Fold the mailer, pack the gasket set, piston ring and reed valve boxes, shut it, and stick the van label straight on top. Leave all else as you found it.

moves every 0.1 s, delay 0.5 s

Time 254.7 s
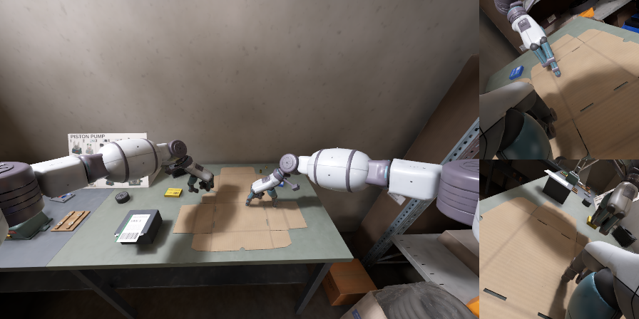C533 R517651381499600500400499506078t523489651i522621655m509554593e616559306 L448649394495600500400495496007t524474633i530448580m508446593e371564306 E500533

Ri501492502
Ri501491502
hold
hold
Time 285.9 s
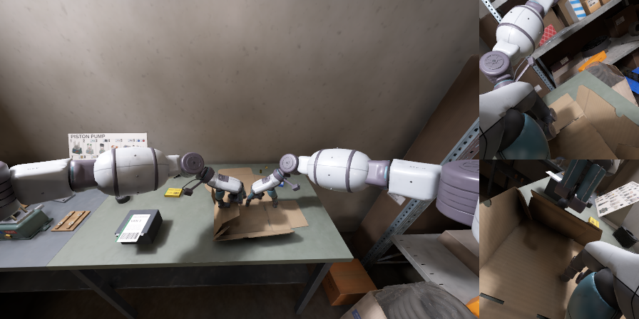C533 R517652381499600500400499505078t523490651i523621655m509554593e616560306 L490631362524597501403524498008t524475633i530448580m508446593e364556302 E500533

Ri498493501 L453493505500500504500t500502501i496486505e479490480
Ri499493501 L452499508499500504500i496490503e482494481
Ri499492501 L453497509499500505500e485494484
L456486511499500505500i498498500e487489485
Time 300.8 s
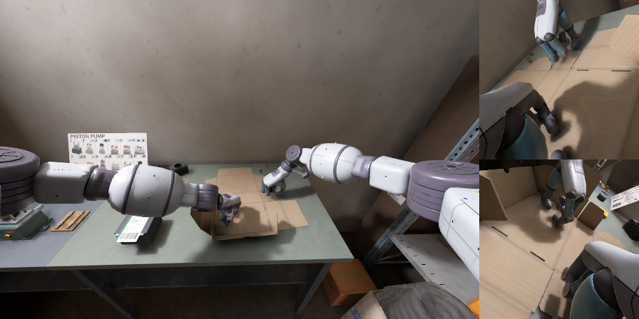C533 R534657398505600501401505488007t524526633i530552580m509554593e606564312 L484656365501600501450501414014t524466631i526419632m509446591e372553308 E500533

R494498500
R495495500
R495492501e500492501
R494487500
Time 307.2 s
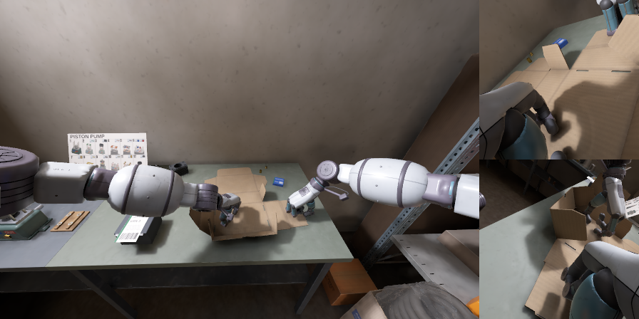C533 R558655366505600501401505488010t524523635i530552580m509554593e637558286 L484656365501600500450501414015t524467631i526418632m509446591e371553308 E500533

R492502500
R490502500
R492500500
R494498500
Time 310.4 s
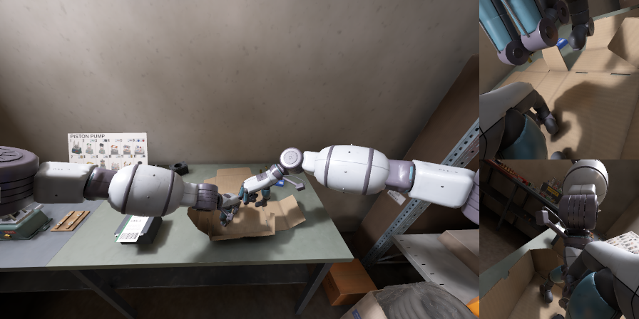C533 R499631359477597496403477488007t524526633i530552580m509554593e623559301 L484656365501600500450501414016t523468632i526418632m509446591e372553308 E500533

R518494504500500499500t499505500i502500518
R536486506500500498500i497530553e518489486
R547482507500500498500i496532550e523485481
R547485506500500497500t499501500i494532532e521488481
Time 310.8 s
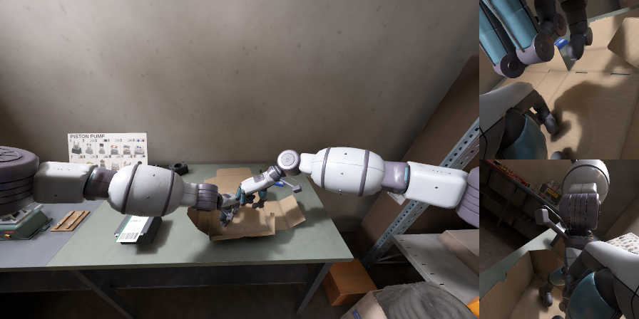C533 R499631359476597497404476488007t524526633i530552580m509554593e623560301 L484656365500600500450501414016t523468632i526418633m509446591e371553308 E500533

R547493507500500496500i496516508e519490482
R547499507500500495500t501499500e516492484
R546495507500500496500e515492484
R542486510500500496500e512490487
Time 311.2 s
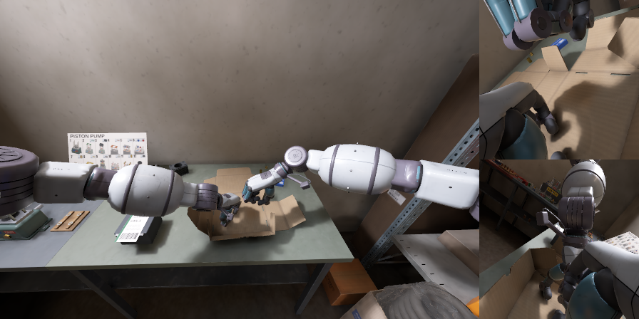C533 R510626360478598498403478488011t523531633i529570627m509554593e629556296 L484656365500600500450501414016t523468632i526418633m509446591e371553308 E500533

R529481523500500496500e499489502
R514483538500500496500e484491519
R499488551500500496500e471493532
R490496554500500496500e464497536
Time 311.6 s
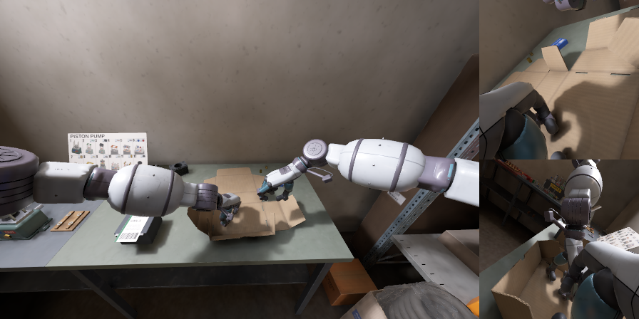C533 R529624362483599498402483488020t523530633i525586635m509554593e636553289 L484656365501600500450501414016t523468632i526418632m509446591e372553308 E500533

R479505551500500496500e458501538
R472511547e454504538
R466517543500500497500e451507536
R466517540501500497500e452508532
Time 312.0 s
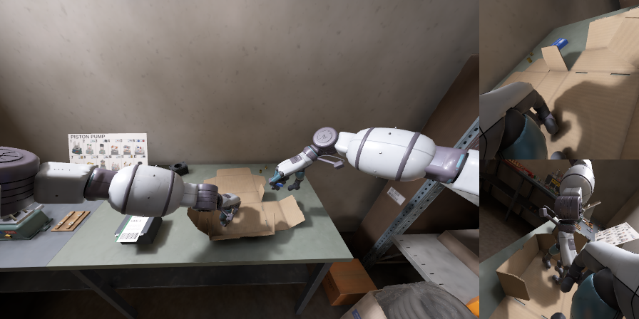C533 R537617375487599499402487488020t524530633i525586635m509554593e632550293 L484656365500600500450501414016t523468632i526418633m509446591e371553308 E500533

R476512526e468505520
hold
R499501502
hold
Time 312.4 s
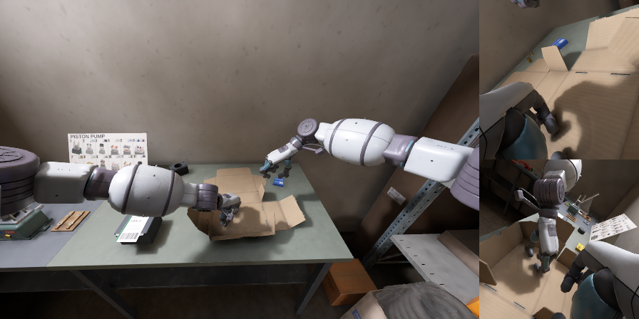C533 R528620394491600498401491488020t524530633i525586635m509554593e614551308 L484656365500600500450501414016t523468632i526418632m509446591e372553308 E500533

hold
hold
hold
R499502502
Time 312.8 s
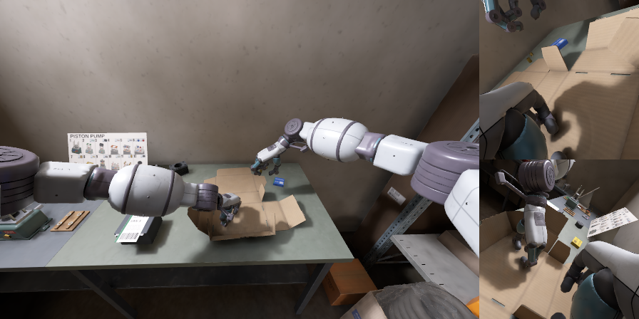C533 R522622400493600499401493488020t524530633i525586635m509554593e606553313 L484656365500600500450501414016t523468632i526418632m509446591e372553308 E500533

hold
hold
hold
R516501487500500498500t500498500i499502500
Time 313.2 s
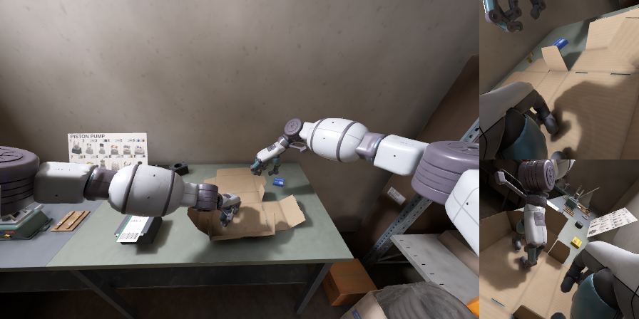C533 R522622400493600499401493488020t524530633i525586635m509554593e606553313 L484656365501600500450501414016t523468632i526418632m509446591e372553308 E500533

R533500473500500496500t500496500i499504500
R545500465501501494500e546487469
R545500464500501494500e543486468
R543502464500501495500e540488468
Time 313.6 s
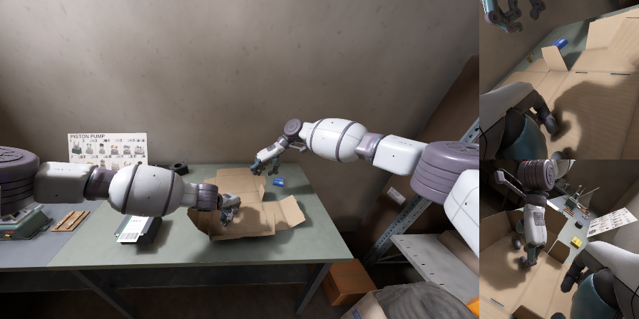C533 R521623400493600499401493488020t524530633i525586635m509554593e606553313 L484656365501600500450501414016t523468632i526418632m509446591e372553308 E500533

R541507464499501495500e538493466
R539517466e533499468
R535527467499500498500
R532535469
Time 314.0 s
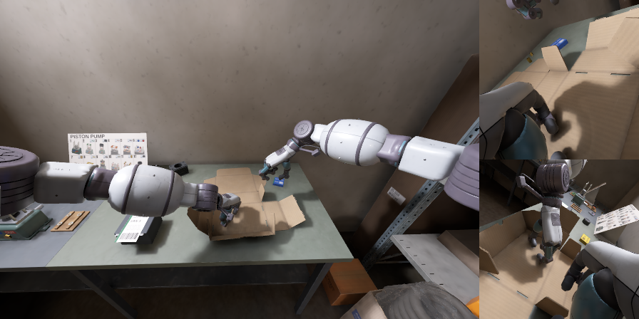C533 R536622388500600501401500489025t524526633i525590635m509554593e621549303 L484656366500600500450501414016t523468632i526418632m509446591e371553308 E500533

R528534472
R518524482
hold
hold
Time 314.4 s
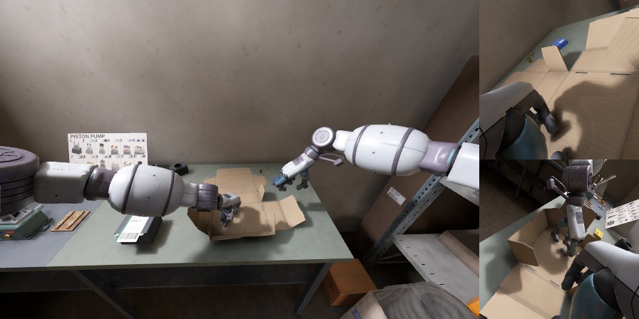C533 R552628374505600501401505490026t524526633i525590635m509554593e635548290 L484656365501600500450501414016t523468632i526418633m509446591e372553308 E500533

hold
hold
R501501501
R502500501
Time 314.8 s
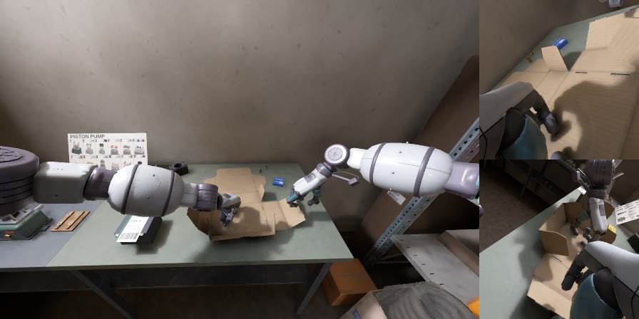C533 R559637366505600501401505490026t524526633i525590635m509554593e641552283 L484656365500600500450501414016t523468632i526418632m509446591e371553308 E500533

R502500501
hold
hold
R499515501500500503500e499505501
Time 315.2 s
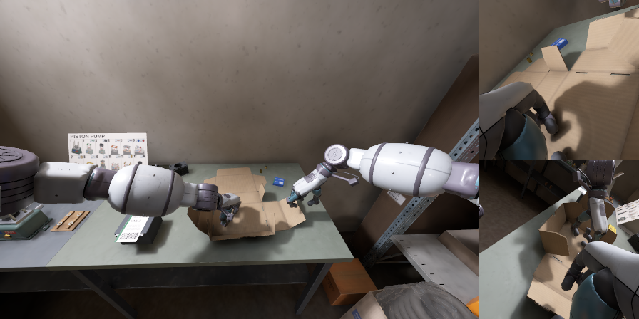C533 R559637366505600501401505489026t524526633i525590635m509554593e641552283 L484656365500600500450501414016t523468632i526418632m509446591e372553308 E500533

R498529501499500506500e498514501
R497538500499499508500e497522501
R495535501499499510500e497524500
R490525500499500512500
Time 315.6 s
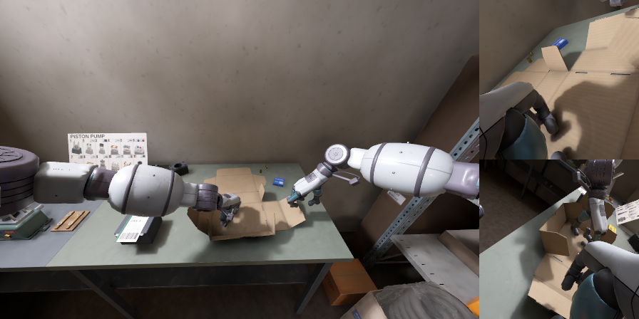C533 R560637366505600500401505489026t524526633i525590635m509554593e641552282 L484656365501600500450501414016t523468632i526418632m509446591e372553308 E500533

R486514500499500514500
R484498500499500516500
R485487499498500516500
R486481499498500515500
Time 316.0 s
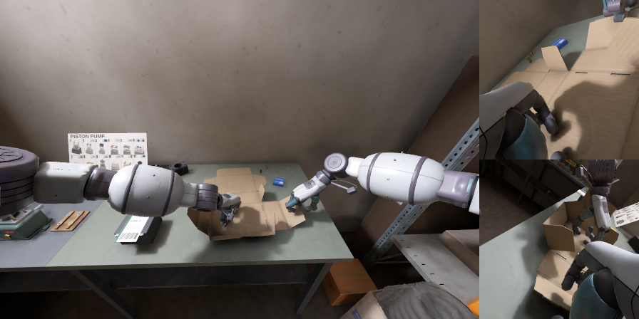C533 R558649365495600499401495489026t524526633i525590635m509554593e640559283 L484656365500600500450501414016t523468632i526418632m509446591e371553308 E500533

R486482499498500514500
R483483499499500512500
R482484499499500508500
R480485499500500502500e498503501
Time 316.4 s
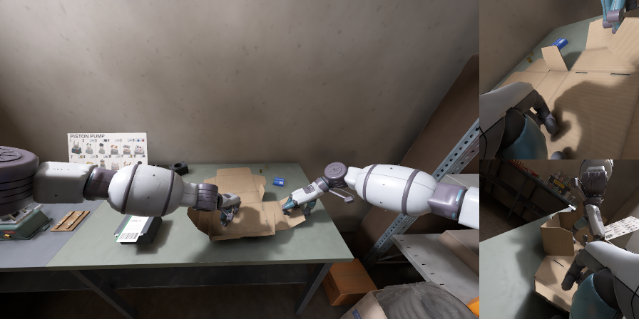C533 R551649365475597497404474489026t524526633i525590635m509554593e640566281 L484656365501600500450501414016t523468632i526418632m509446591e371553308 E500533

R480486499500500496500
R478485499500500493500
R477482499501500491500
R471479498501500490500
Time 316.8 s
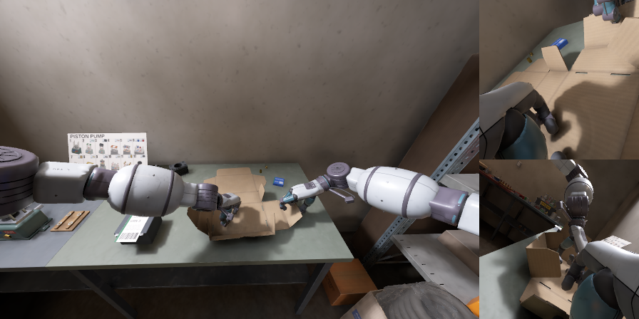C533 R544641364460591496409459489026t524526633i525590635m509554593e640569280 L484656365500600500450501414016t523468632i526418632m509446591e371553308 E500533

R464477497501500490500e491476517
R457480496501500492500e486480521
R453484496501500494500e482484523
R450493496e479492524
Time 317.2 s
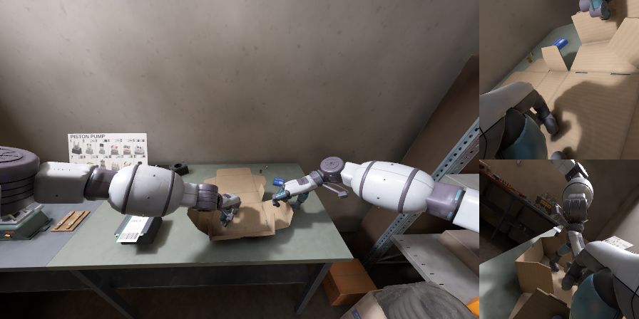C533 R536635363467594496406467489026t524526633i525590635m509554593e639566283 L484656365500600500450501414016t523468632i526418632m509446591e371553308 E500533

R448501496e477498524
R449512495499500502500t501500500e476508522
R454517496499500504500e478514518
R471515498500500504500e486512510
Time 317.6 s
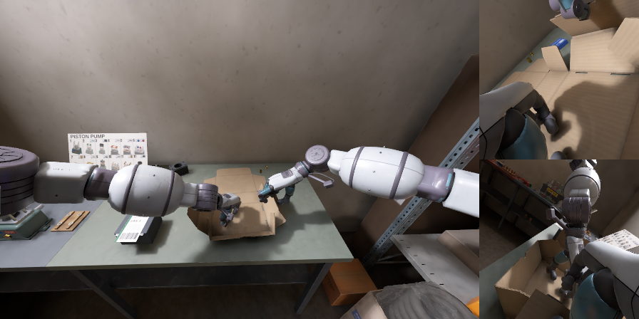C533 R521627361479598498403479489026t524526633i525590635m509554593e634559291 L484656365501600500450501414016t523468632i526418633m509446591e372553308 E500533

hold
hold
R501502501
Ri500501501
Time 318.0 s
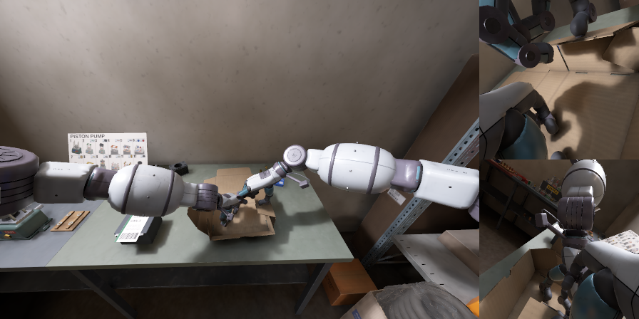C533 R501629359478597497403478489026t524526633i525590635m509554593e624560300 L484656365501600500450501414016t523468631i526418632m509446591e372553308 E500533

R510497503t499503500i500497500
R527489504500500498500t499502500i500498500m500500499
R542484506500500497500t500509498i501491497m500500497e521487483
R547484506500500497500t501516496i502485495m500499496e522486481
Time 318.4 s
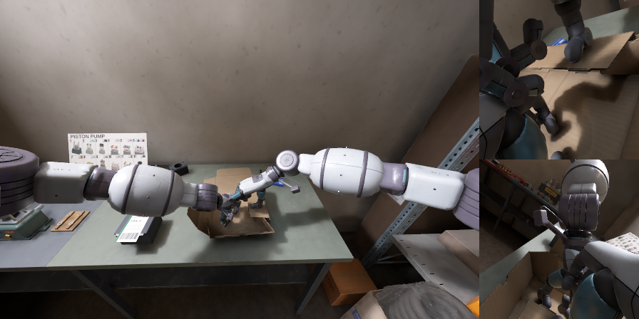C533 R497631359476597497404476489026t525526633i525590635m509554593e622561301 L484656365501600500450501414016t523468631i526418632m509446591e371553308 E500533

R549490506500500497500t502517495i503484494m500499496e521490481
R549498507500500496500t501511497i502490497m500500496e519492482
R548497507500500495500t499488503i498511504m500500503
R545487508500500495500t498482506i497515506m500501505
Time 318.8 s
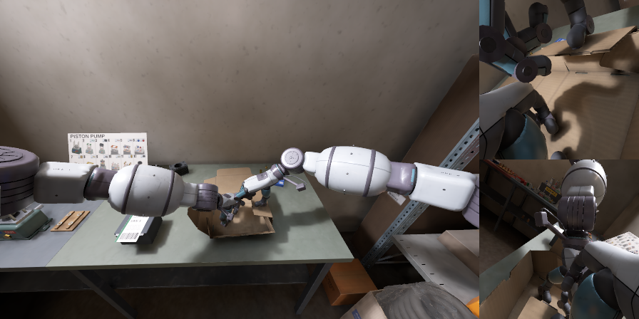C533 R506627360478598498403478489021t524530632i525587634m509554592e627559297 L484656365501600500450501414016t523468631i526418632m509446591e372553308 E500533

R534480517500500496500t498483505
R519480535499500496500t499495502i499504502e489488513
R503488549499500496500t500502500e473491530
R491497556500500496500i500499499e463496538
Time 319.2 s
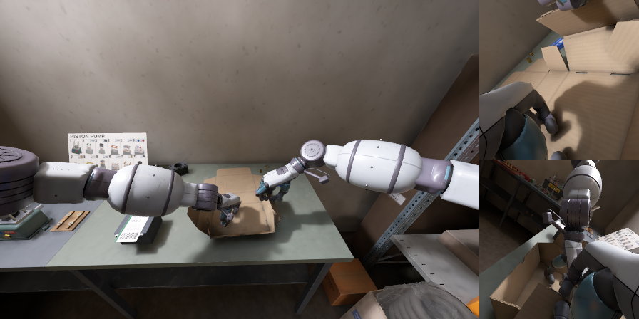C533 R526624362483598499402483489001t525543629i527575631m509554588e635555289 L484656365501600500450501414016t523468631i526418632m509446591e371553308 E500533

R482509553500500497500i500499499e459503538
R474517548501500497500t500501499e455507538
R469525543501500497500e453510536
R466527541e451512534
